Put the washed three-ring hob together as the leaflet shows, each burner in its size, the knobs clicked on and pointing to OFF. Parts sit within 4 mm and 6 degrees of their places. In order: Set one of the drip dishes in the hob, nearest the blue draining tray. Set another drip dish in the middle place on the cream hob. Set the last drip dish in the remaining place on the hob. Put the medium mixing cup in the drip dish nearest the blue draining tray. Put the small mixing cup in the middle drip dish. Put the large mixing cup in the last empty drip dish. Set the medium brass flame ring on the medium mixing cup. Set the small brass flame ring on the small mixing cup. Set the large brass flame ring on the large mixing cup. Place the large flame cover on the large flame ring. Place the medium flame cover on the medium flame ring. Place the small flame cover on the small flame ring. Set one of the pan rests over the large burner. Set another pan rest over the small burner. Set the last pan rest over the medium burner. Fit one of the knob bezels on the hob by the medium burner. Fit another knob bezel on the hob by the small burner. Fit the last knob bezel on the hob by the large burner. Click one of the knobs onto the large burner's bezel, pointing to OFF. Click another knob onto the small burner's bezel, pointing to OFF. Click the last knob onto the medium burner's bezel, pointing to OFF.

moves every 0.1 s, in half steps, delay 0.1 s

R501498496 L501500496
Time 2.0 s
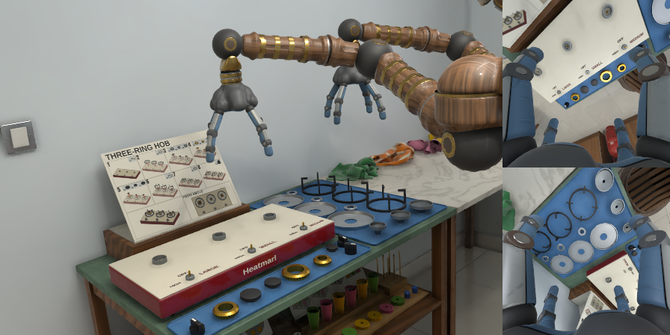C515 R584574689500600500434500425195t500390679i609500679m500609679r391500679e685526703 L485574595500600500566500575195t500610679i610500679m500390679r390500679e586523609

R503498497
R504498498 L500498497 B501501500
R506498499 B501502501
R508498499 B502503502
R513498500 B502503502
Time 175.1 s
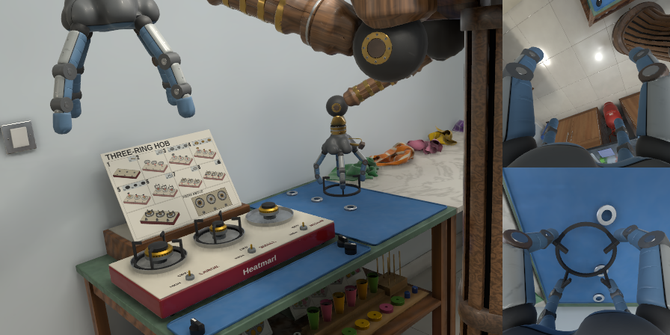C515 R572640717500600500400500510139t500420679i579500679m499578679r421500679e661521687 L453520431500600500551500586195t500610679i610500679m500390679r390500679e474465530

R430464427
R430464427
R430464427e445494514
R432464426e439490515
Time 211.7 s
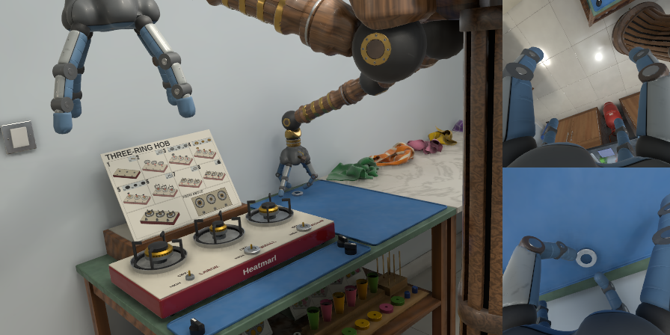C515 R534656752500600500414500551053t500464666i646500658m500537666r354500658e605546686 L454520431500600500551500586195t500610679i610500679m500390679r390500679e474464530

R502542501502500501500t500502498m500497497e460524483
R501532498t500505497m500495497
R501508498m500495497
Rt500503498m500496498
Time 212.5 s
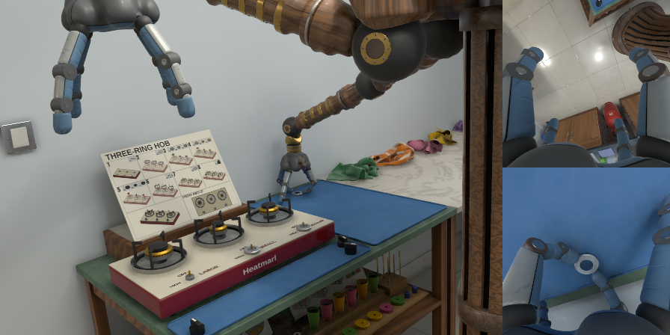C515 R534663753500600500414500551040t500469663i646500658m500529663r354500658e601549684 L453520431500600500551500586195t500610679i610500679m500390679r390500679e474464530

hold
Rt500499500i499500501m500497499r502500501
Ri494500505m500497498r506500505
Rt500501499i492500506m500494498r506500505
R501498496i492500506m500496499r505500504
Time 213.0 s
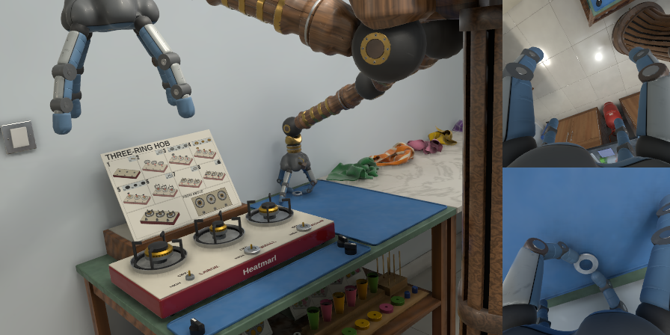C515 R533663753500600500414500551039t500468663i643500660m500527663r358500660e601549684 L453520431500600500551500586195t500610679i610500679m500390679r390500679e474464530

R501500496i493500505r506500505
Ri495500504r506500505
Ri495500504r505500504
Rr505500503
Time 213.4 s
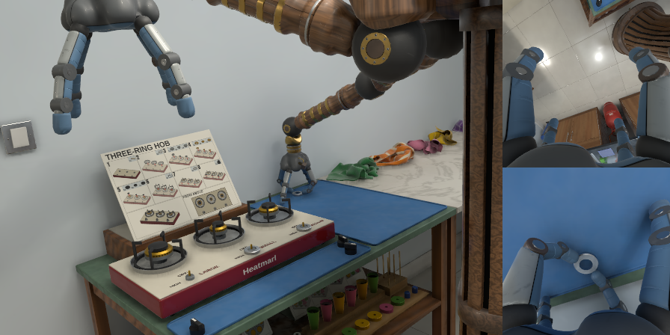C515 R533663753500600500414500551039t500468663i635500666m500527663r364500666e600549684 L453520431500600500551500586195t500610679i610500679m500390679r390500679e474464530

hold
hold
R500476487
R496452473
R491436451
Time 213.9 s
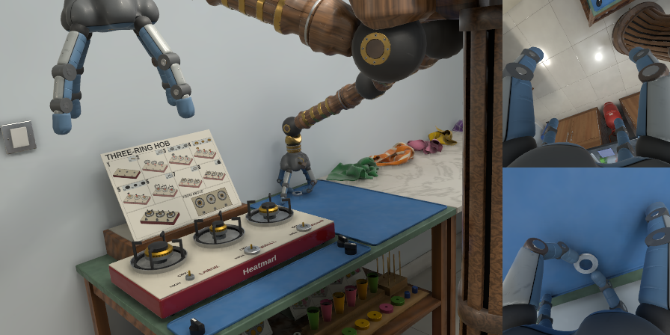C515 R533661752500600500414500551039t500468663i632500668m500527663r368500668e602548685 L453520431500600500551500586195t500610679i610500679m500390679r390500679e474464530

R484434428
R480438411e539456516
R478442404e528458513
R476442403e518464510
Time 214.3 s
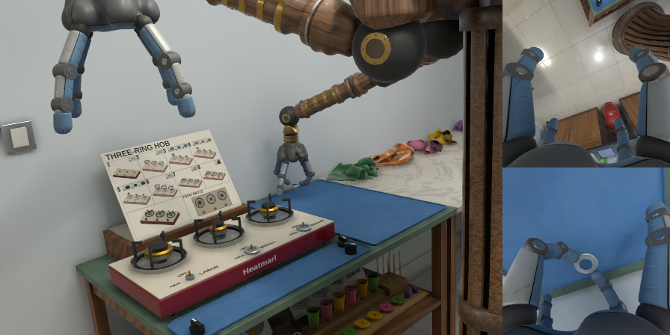C515 R530648738500600501414499551038t500468663i632500668m500527663r368500668e615538690 L454520431500600500551500586195t500610679i610500679m500390679r390500679e474464530

R476442403e509468508
R475444402e506470505
R477444401e495470506
R477444401
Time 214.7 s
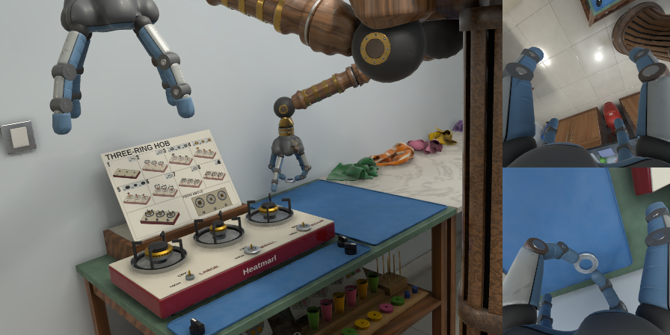C515 R524636718500600502414499551038t500468663i632500668m500527663r368500668e620529692 L453520431500600500551500586195t500610679i610500679m500390679r390500679e474464530

R475446404
R476458413e479484501
R476472419e472488500
R472484415e460496498
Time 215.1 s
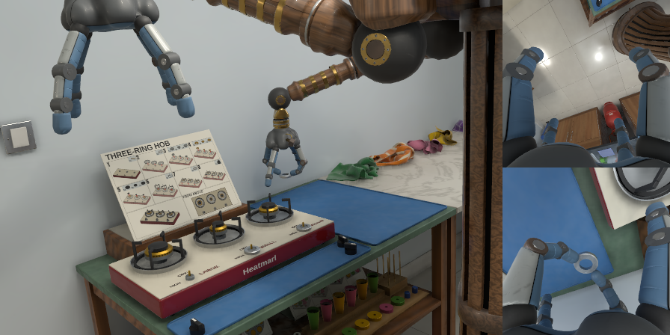C515 R519626697500600501414499551038t500468663i632500668m501527663r368500668e620523693 L453520431500600500551500586195t500610679i610500679m500390679r390500679e474464530

R465494404e451504496
R461496396e445510494
R462496394m499496498e439510492
R461496393e436512489
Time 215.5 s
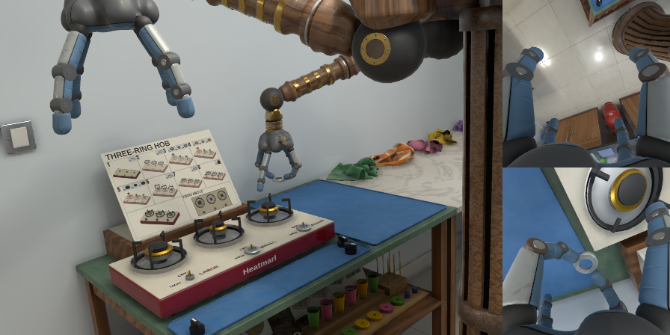C515 R512624677500600501414499551038t500468663i632500668m501527663r368500668e611523692 L453520431500600500551500586195t500610679i610500679m500390679r390500679e474464530

R460498395e433512487
R458498396
R457498398
R454498398e416516473
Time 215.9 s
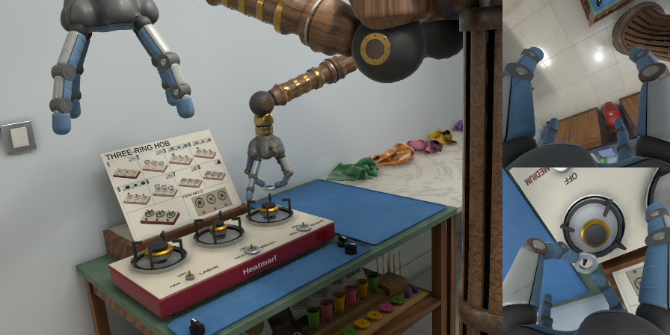C515 R503624654500600501414500551038t500468663i632500668m500527663r368500668e597525690 L453520431500600500551500586195t500610679i610500679m500390679r390500679e474464530

R452500398e410510468
R450500400e410514462
R449500401e415518459
R449498401e416518454
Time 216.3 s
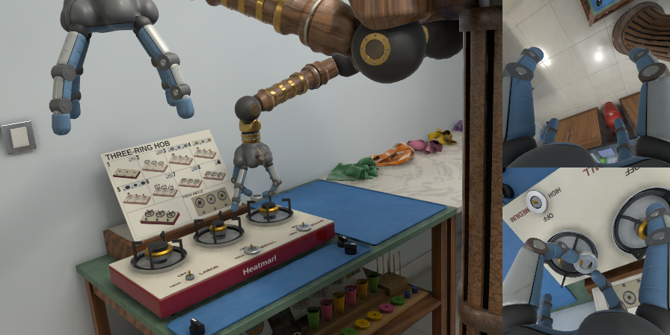C515 R492624632500600501414500551038t500468663i632500668m500527663r368500668e579527683 L453521431500600500551500586195t500610679i610500679m500390679r390500679e474464530

R449498401e415518449
R449498401e416514444
R451500403e417510440
R451500403e421512435
